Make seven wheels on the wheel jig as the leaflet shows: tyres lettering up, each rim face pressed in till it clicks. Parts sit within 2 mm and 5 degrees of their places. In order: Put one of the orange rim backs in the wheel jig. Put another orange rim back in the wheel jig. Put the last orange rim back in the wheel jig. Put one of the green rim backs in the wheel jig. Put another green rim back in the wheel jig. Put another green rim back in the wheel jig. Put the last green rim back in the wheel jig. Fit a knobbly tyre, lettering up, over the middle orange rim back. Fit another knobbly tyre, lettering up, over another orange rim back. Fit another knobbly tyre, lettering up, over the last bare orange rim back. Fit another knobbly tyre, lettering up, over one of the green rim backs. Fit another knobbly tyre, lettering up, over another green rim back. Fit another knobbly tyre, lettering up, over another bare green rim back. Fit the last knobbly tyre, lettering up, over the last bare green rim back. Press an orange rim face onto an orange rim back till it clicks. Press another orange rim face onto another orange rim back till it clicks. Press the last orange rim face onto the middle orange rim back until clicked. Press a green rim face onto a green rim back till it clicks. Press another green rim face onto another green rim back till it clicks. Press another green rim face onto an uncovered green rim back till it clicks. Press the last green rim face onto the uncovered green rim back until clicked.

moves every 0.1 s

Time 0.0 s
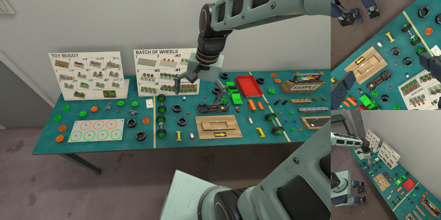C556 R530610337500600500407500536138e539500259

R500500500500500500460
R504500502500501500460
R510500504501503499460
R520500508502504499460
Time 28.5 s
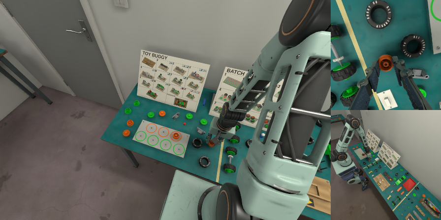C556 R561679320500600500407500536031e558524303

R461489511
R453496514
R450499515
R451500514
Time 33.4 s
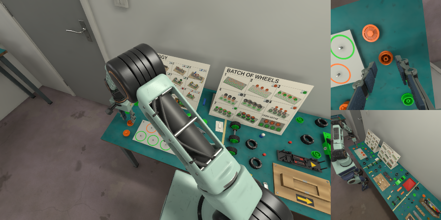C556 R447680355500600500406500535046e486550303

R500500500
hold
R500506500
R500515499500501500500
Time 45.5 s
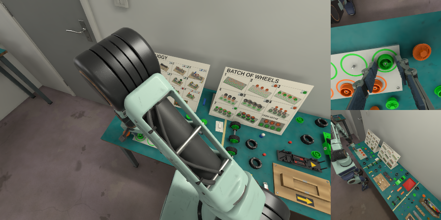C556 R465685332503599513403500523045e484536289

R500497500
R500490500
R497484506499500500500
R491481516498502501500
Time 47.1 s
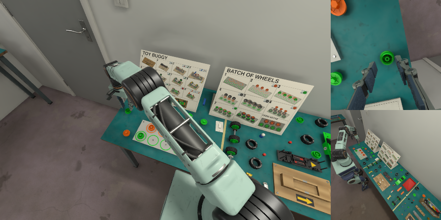C556 R441680377500600500407500535045e486571312

hold
hold
hold
hold
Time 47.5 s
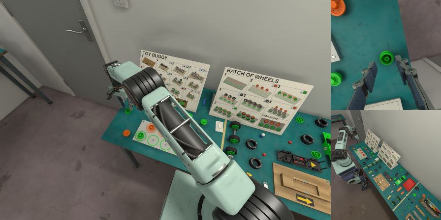C556 R440680377500600500407500536045e486571313

R499509499
R498518499501499500500
R498519499
R499513500
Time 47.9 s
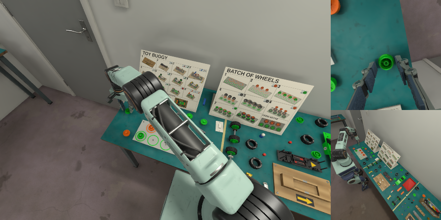C556 R440686377500600500406500535045e486575313

R500506501
hold
hold
hold
R500500500500500500478
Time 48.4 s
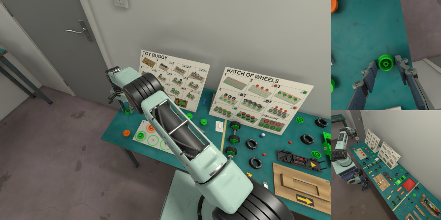C556 R440687377500600501406500535045e486576313

hold
hold
hold
hold
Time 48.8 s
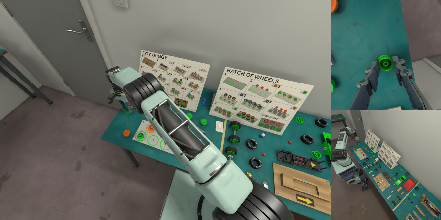C556 R440687377500600501406500535032e486576313

hold
R500497500
R500491500
R499482498
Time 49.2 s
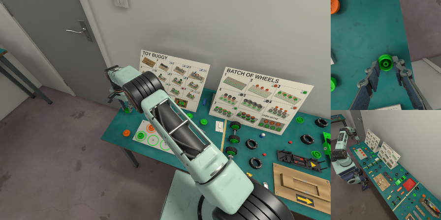C556 R440685377500600501406500535032e486575313

R498474495
R493470487
R486472474
R479480464
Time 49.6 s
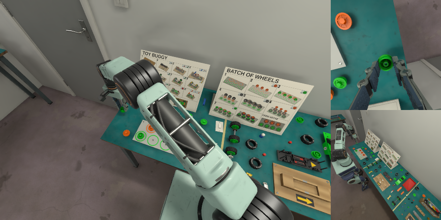C556 R435673369499600501406499535032e484563308

R477491460
R478499461
R481502466
R486503475
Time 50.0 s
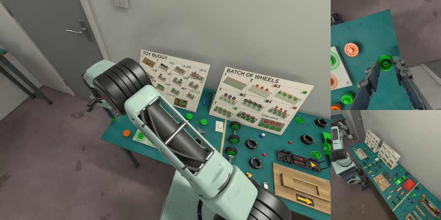C556 R426672353500600501406500535032e479555299

R491504484499500500500
R495504492
hold
hold
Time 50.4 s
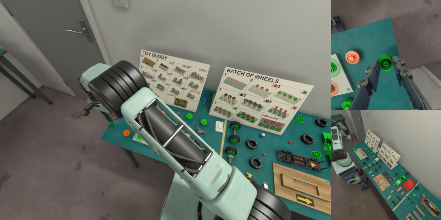C556 R425673350500600500406500535032e477555297

hold
B500499500
B500496500
B500491500
B499486500
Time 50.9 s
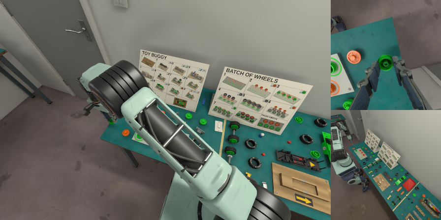C556 R425673350500600500406500535032e477555297

B499482500
B499478500
B500474500
B499471500
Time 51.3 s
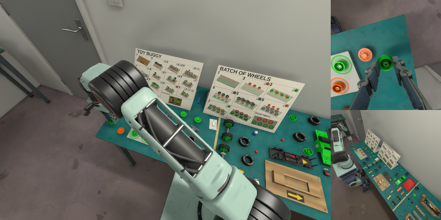C556 R425673350500600500406500535032e477555297

B499469500
B499466500
B499465500
B499463500
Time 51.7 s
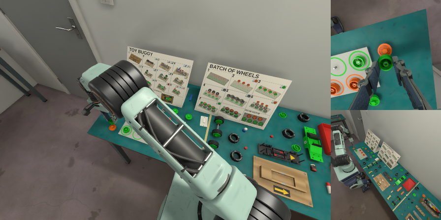C556 R425673350500600500406500535032e477555297

B499463500
B499463500
B499464500
B499465500
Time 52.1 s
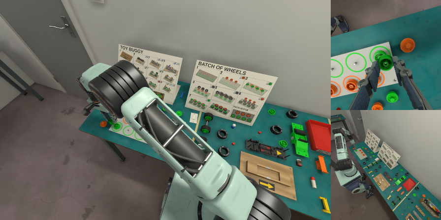C556 R425673350500600500406500535032e477555298

B499467500
B499469500
B499472500
B499476500
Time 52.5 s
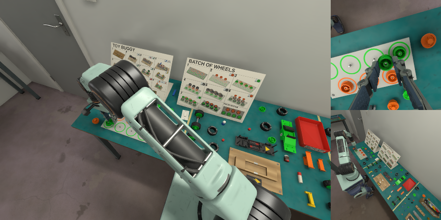C556 R425673350500600500406500535032e477555298

B499480500
B499484500
B500488500
B500493500
